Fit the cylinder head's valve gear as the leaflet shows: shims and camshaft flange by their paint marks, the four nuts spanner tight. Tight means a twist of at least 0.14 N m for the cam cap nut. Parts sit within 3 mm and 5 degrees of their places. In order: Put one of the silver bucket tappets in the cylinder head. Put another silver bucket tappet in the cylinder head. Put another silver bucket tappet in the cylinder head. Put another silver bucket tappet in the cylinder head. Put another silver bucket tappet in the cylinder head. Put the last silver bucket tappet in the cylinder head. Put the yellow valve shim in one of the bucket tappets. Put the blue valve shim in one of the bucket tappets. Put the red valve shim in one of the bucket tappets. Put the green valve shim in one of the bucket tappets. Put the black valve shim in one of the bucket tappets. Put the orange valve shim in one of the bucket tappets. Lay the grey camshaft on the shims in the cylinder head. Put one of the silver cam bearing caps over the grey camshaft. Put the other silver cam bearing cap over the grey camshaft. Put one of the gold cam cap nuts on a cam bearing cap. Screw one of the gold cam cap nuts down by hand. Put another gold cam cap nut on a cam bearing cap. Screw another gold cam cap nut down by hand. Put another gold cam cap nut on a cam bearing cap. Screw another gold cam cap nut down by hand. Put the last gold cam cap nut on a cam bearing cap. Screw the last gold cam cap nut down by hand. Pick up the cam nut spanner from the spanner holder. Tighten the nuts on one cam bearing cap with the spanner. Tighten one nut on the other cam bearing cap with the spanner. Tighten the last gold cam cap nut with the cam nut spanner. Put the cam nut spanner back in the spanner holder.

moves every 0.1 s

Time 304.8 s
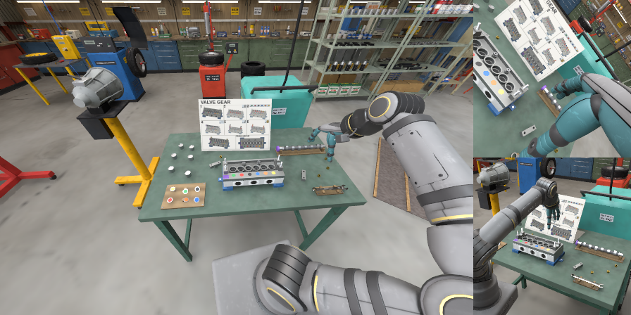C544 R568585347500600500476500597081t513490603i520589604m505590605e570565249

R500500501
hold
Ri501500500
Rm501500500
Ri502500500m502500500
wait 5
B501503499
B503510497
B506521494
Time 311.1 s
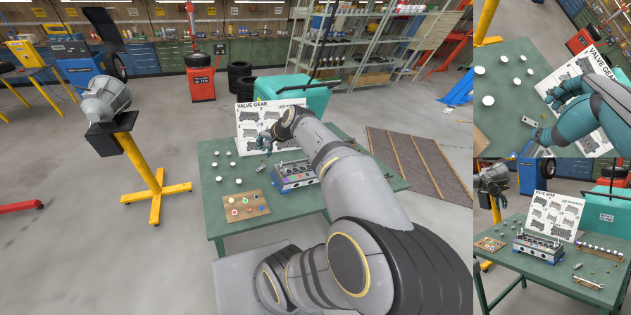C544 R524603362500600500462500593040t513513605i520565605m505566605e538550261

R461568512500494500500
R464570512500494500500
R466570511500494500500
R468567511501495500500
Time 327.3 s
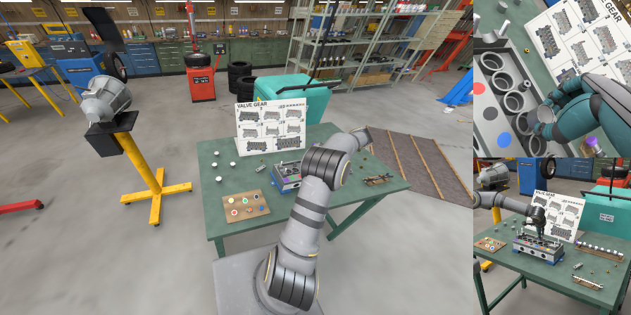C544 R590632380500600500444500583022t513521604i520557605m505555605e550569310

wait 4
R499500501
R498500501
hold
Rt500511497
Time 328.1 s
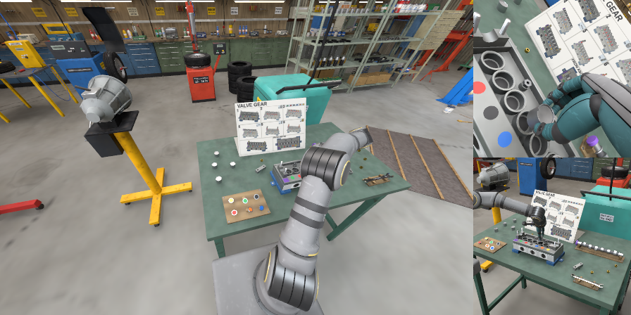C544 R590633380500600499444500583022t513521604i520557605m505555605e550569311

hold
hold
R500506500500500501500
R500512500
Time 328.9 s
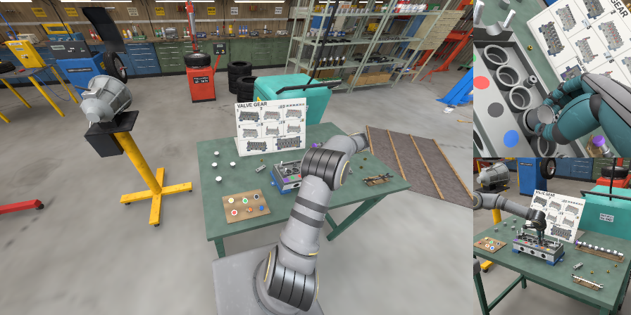C544 R590638380499600500444500583022t512521604i520557605m505555605e551570312

R500510500t500503500i500498500m500499500
R500507500t500499500i500501500m500501500
Rt500499500i500501500m500501500
Rt500498500i500502500m500502500
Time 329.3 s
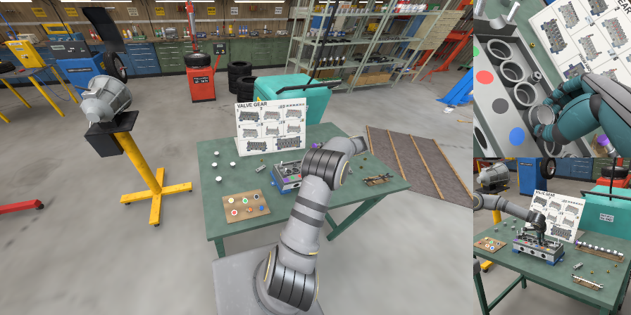C544 R590641380498600499444500583025t512520604i520558606m505556605e551571312

Rt500498500i500502500m500502500
Rt500495500i500505500m500507500
Rt501495500i500505500m500509500
Rm500506500
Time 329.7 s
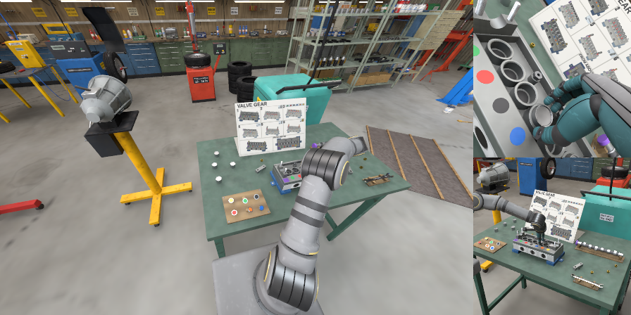C544 R590641380498600500444500583035t512516604i520563606m505563605e552571312

hold
R499498501t500498500i500502500m501501500
R496490501t500499500e494497500
R489481503
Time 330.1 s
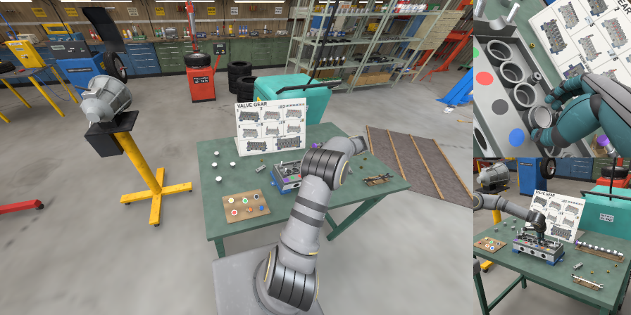C544 R589640380498600499444500583040t512513604i520566606m506566605e551571312

R474472505
R458469508500501499500
R443471511500502500500
R434477512500502500500
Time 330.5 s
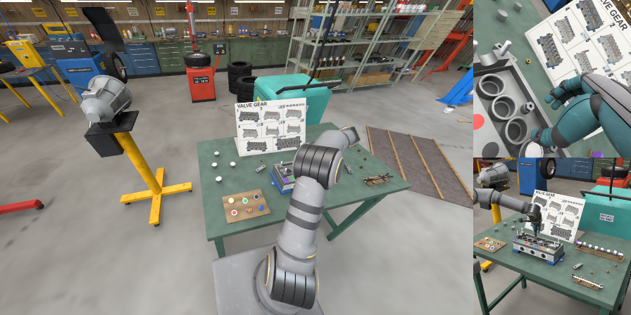C544 R577631383499600500445500583040t512513604i520566606m506566605e544565309

R429484513500502500500
R426489514
R425493514500502500500
R424497514
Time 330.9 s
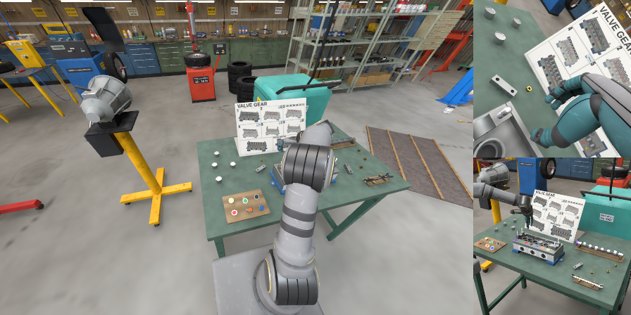C544 R555628387499600500446500584040t512513604i520566606m506566605e535559303

R425500514500502500500
R425503514
R426508514
R426512514500501500500e475502500
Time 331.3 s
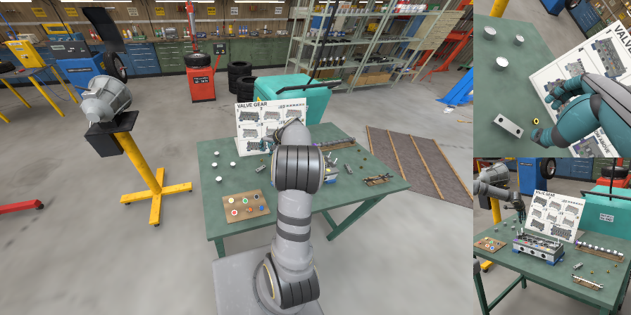C544 R532629391499600500448500585040t512513604i520566606m506566605e528557300

R427517513500502499500
R428521513
R431524512500502500500
R436527512501502500500
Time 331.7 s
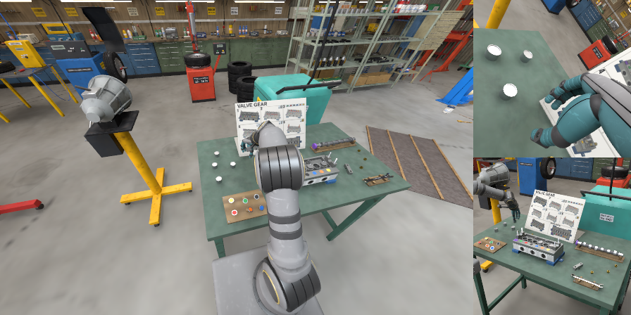C544 R511635395500600499449501586040t512513604i520566606m506566605e521559302

R445526510
R454524508
R467518506500501500500
R478513504
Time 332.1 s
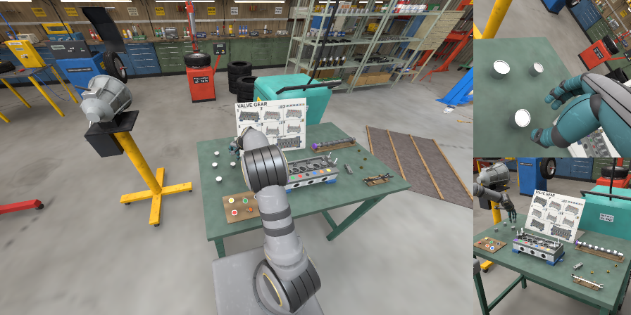C544 R498642398500600500450500587040t512513604i520566606m506566605e515563305

R488508503
hold
hold
R500500500
hold
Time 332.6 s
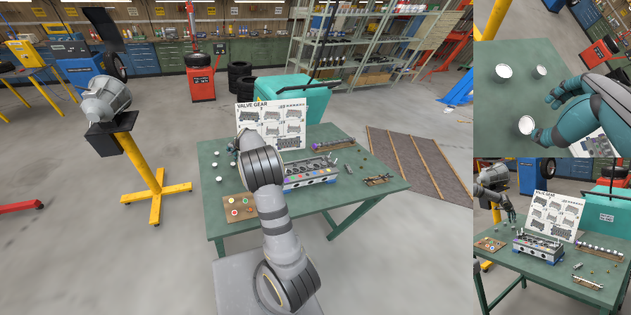C544 R495644398500600499451500587040t512513604i520566606m506566605e513564306

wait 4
R502499500
hold
hold
hold
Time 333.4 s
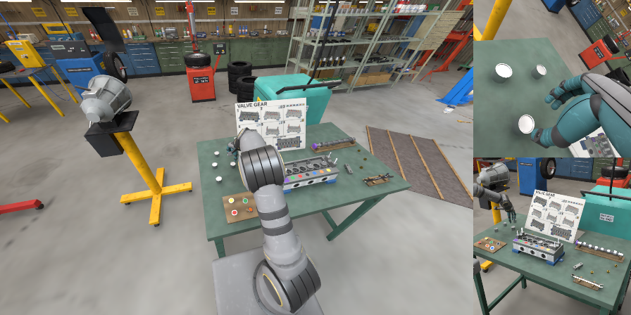C544 R495644398500600500451500587040t512513604i520566606m506566605e513564306

hold
R501509501
R501519502
R501530502
R501535501
